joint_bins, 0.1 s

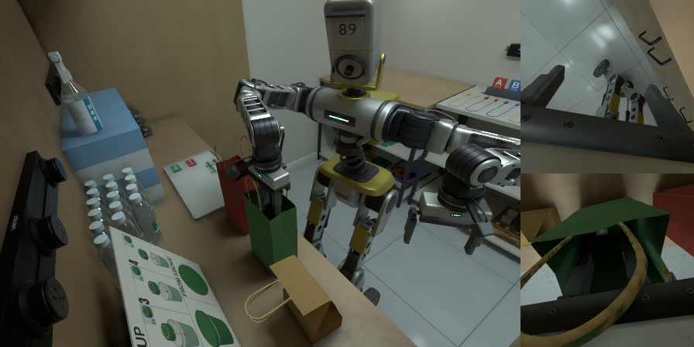R joints 111 -4 -101 58 -65 91 -112, 484 61 1107, 0 0 -100, -13 -99 0, 40. L joints 105 95 -86 125 -80 106 -119, 291 395 1072, 0 0 -100, 50 -87 0, 110. Torso joints 446. Base. Camera 818 458 1574, -50 -65 -57, -74 66 -9

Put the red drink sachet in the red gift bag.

130 127 129 125 129 131 127 93 128 128 128 128 128 128 128 255 128 128 128 128
